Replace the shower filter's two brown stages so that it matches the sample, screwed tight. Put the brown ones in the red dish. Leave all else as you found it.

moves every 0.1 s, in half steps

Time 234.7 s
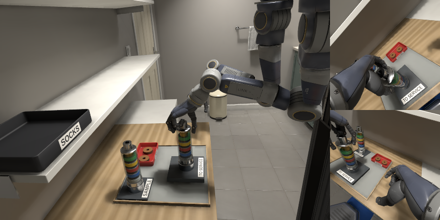C524 R531611494502591458400500494044t515506625i515587625m506544574r490540566l479539559e606587467 L510604436500600501597500477064t515493625i523414625m506414626r490460566l478461560e606574405

L504500502500396498500
L502500500500396498500
L500498500498392500500
L500496500498390500500
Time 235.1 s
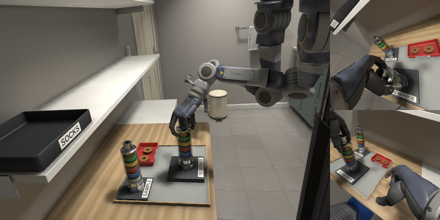C524 R531611494502591458400500494044t515506625i515587625m506544574r490540566l479539559e606587467 L511604436500600501584499555064t515493625i523414625m506414626r490460566l478461560e607561419

L500496498498390500500e432442566
L498496496500390500500
L498496498500390500500
L500498498500390498500e394440532
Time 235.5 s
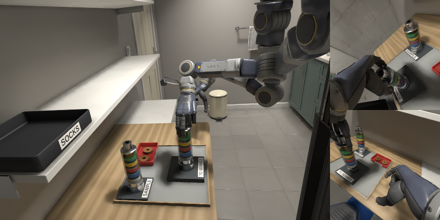C524 R531611494502591458400500494044t515506625i515587625m506544574r490540566l479539559e606588467 L510604436500600500515500599064t515493625i523414625m506414626r490460566l478461560e590549431

L500498496502392500500
L500498496502392500500
L502500496502392498500e396452494
L502498498500416498500t500492500i500508500m500509500
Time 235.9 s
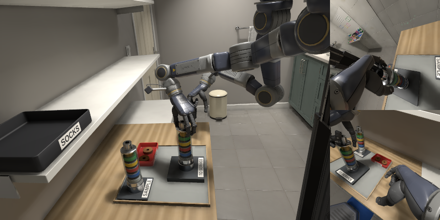C524 R531611494502591458400500494044t515506625i515587625m506544574r490540566l479539559e606587466 L510604436500600500439500579064t515493625i523414625m506414626r490460566l478461560e567538433

L502498498500460500500t500497500i500502500m500502500
Lt501483498i500508499m500508498r500500498l501500498
Lt502470494i499514498m500514496r500500497
L504498498502528500500t503460489i499519497m500519494l501500497
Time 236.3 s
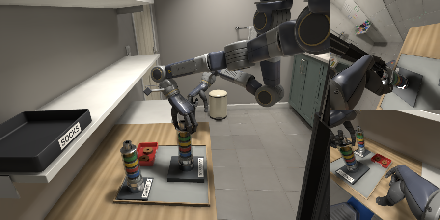C524 R531611494502591458400500494044t515506625i515587625m506544574r490540566l479539559e606587466 L510604436500600500433500575053t515487624i524419625m506419625r490460564l479461558e562536432

L504498498502572500500r500500497
L504500498500600502500t503459487i498523496m500522494r500500497l501500498e588536510
L504500496500608502500l500500498
L504500496500610502500t503460488r500500497l500500498
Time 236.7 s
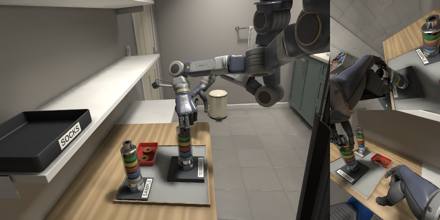C524 R531611494502591458400500494044t515506625i515587625m506544574r490540566l479539559e606587466 L510604436500600501491499600052t516486624i524419625m506420625r490460561l479461555e580544434

L502500498498610502500t501461489i498521497m500520495l500500498e604556472
L502500498498610500500t500464490i498519497m500518496r500499497l500499498
L502500498500610500500t500468492i498517497m500516496l500499498e588552452
L504502498500608502500t500470493i498516498m500515497r500499498l500499498
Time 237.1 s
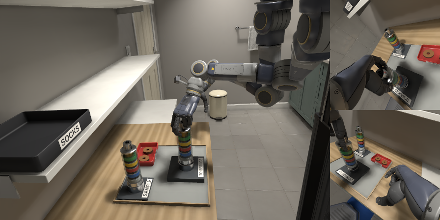C524 R531611494502591458400500494044t515506625i515587625m506544574r490540566l479539559e606587466 L510604436501600501575499566052t516486624i524419625m506419625r490459558l479460553e602556426

L504502496500606502500t500472494i498515498
L502502496500604500500t499474495i498514498m500514497r499499499l500499499
L502502496500602500500i498515498l500499499
L502500496502600502500t499471494i498516498m500515497r499499499
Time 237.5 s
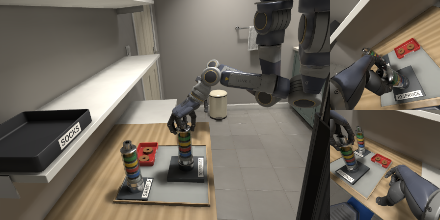C524 R531611494502591458400500494044t515506625i515587625m506544574r490540566l479539559e606587467 L510604436501600500600499494053t516487624i524419625m506419625r490458557l478459551e610566414

L502500496502602502500t500468492i498517497m500517496r500498499
L500500496500604502500t501464491i498519497m500519495
L500500496500608502500t502463490i498520497e426536470
L500500496502610500500t502462490m500519495
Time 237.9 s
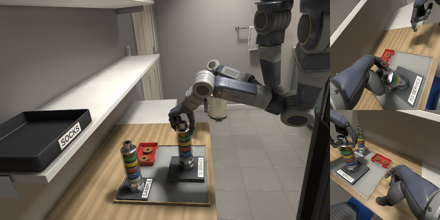C524 R531611494502591458400500494044t515506625i515587625m506544574r490540566l479539559e606587467 L510604436500600499565499424052t515487624i524420625m506420625r490457556l478458551e599576404

L500500498502610500500e406502510
L500500498502610500500t502463490i498519497
L500500498502610500500t502464491i498518497m500517496e398478522
L500500496502598500500t501475495i499512498m500512497
